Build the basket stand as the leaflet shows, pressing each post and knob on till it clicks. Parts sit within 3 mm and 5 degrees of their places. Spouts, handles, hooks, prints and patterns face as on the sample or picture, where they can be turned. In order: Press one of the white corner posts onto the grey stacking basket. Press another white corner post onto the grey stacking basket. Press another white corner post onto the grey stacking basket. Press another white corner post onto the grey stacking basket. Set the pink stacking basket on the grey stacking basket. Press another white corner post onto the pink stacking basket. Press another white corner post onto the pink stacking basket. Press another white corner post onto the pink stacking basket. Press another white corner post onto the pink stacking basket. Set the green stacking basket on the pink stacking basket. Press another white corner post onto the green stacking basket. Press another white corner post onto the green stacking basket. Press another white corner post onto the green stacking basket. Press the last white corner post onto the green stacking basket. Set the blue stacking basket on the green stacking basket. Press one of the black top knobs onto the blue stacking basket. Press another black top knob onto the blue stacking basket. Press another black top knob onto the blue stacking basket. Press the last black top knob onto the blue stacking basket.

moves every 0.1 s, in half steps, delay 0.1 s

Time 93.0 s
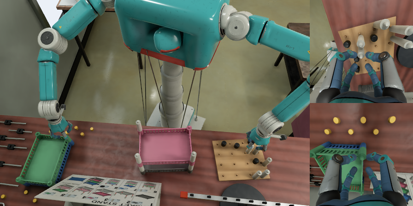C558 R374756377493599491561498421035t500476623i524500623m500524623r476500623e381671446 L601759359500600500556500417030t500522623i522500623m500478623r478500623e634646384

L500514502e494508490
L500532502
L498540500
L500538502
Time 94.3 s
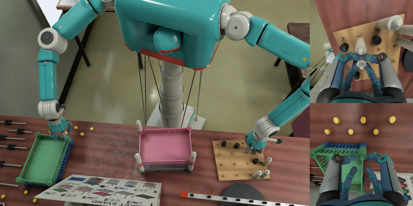C558 R374756377493599491561498421035t500476623i524500623m500524623r476500623e381671446 L600768359500600500556500417016t500515621i515500621m500485621r485500621e632653381

Lt500484490i477500485m500523485r522500486
Lt500472478i463500465m500537465r537500467
Lt500470475i461500460m500539460r539500461
Li462500462m500538462r538500463
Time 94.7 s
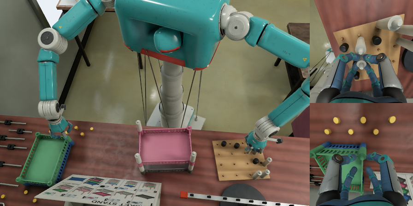C558 R374756377493599491561498421035t500476623i524500623m500524623r476500623e381671446 L600768359500600500556500417014t500514621i514500621m500486621r486500621e632653381

Li462500463
Lt500472477
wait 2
L500480500
L498460502
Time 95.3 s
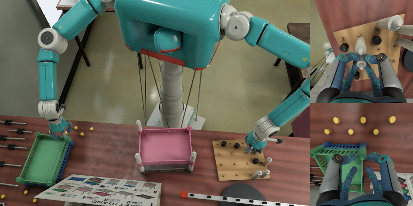C558 R374756377493599491561498421035t500476623i524500623m500524623r476500623e381671446 L600768360500600500556500417014t500514621i514500620m500486621r486500620e632653381

L478440507
L452432512
L429432517
L415438522
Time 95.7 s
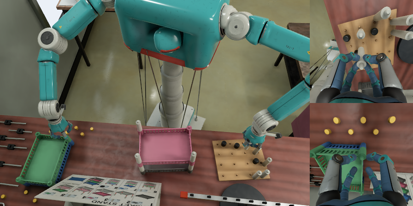C558 R374756377493599491561498421035t500476623i524500623m500524623r476500623e381671446 L593755361500600500556500417014t500514621i514500620m500486621r486500620e633646383

L409442522
L407444522
L407446522e471512465
L407446522500502500500
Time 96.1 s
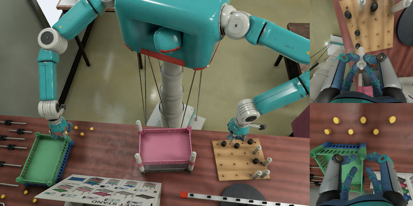C558 R374756377493599491561498421035t500476623i524500623m500524623r476500623e381671446 L574743365500600500556500417014t500514621i514500620m500486621r486500620e631646380

L404446523
L406446524
L407446522
L407446522e426520446
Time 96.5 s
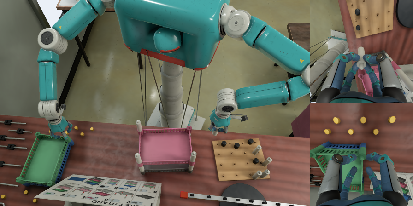C558 R374756377493599491561498421035t500476623i524500623m500524623r476500623e381671446 L553732370500600500555500417014t500514621i514500620m500486621r486500620e622650370

L406446524
L409450522
L419466521
L437484516
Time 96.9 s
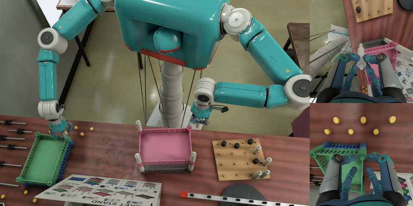C558 R374756377493599491561498421035t500476623i524500623m500524623r476500623e381671446 L533722374500600500555500416014t500514621i514500620m500486621r486500620e605654359

L465498510
L489504504
L502504502
hold
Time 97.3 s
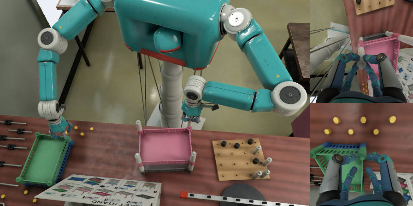C558 R374756377493599491561498421035t500476623i524500623m500524623r476500623e381671446 L527722376500600500555500417014t500514621i514500620m500486621r486500620e595658355

hold
hold
L500512500
L500526502
L500526502
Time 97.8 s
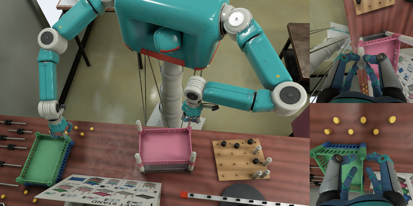C558 R374756377493599491561498421035t500476623i524500623m500524623r476500623e381671446 L527723376500600500555500416014t500514621i514500620m500486621r486500620e595659356

L500520502
L502516502
L502516502
L502516502
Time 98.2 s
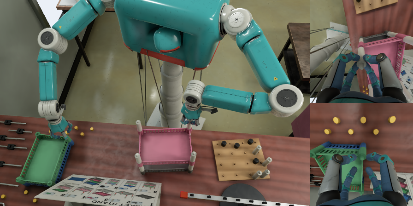C558 R374756377493599491561498421035t500476623i524500623m500524623r476500623e381671446 L527728376500600500555500416014t500514621i514500620m500486621r486500620e595662356

L502516502e498504500
L502518502
L503524503
L502524502
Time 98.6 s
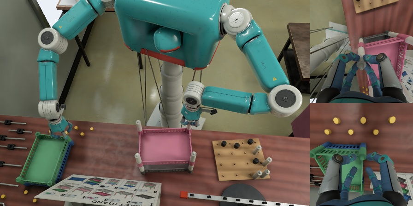C558 R374756377493599491561498421035t500476623i524500623m500524623r476500623e381671446 L527730376500600500555500416014t500514620i513500620m500486620r486500620e595663356

hold
hold
L502506502
L502492502
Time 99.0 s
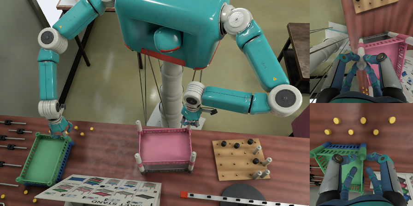C558 R374756377493599491561498421035t500476623i524500623m500524623r476500623e381671446 L527731376500600499555499416013t500514620i514500620m500487620r486500619e595663356

L500492502
L500492502
hold
hold
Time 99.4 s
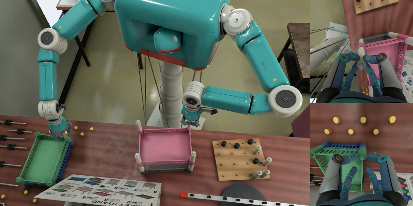C558 R374756377493599491561498421035t500476623i524500623m500524623r476500623e381671446 L527730376500600500555500417014t500514620i513500620m500487620r486500620e595663356

Lt500473479i463500466m500537466r536500467
L502500502t500486491i479500486m500521486r521500487
L502504502t500501500i499500500m500501500r501500500
Lt500501500i501500500m500499500r499500500
